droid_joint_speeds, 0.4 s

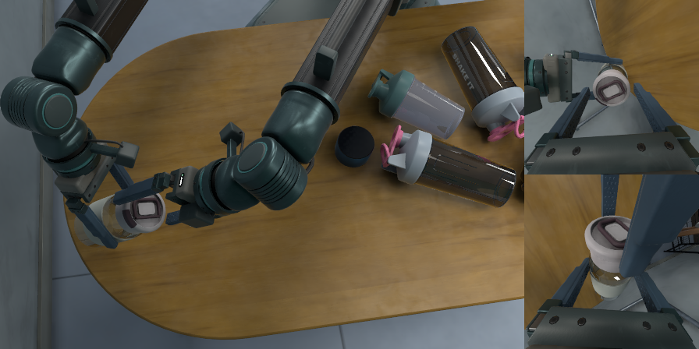R joints -12 228 209 19 -78 78, 900 97 104, 13 36 -92, 91 33 26, 73. L joints 9 154 174 44 -72 -167, 868 140 160, 41 -60 -69, -31 62 -72, 80. Torso joints 481. Camera 943 400 868, -28 -21 -93, -60 80 0

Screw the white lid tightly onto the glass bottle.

[-0.02, 0.001, 0.002, 0.08, 0.02, 0.07, 0.21, 0.22, -0.058, -0.058, 0.31, -0.20, 0.01, 0.00, 0.000]
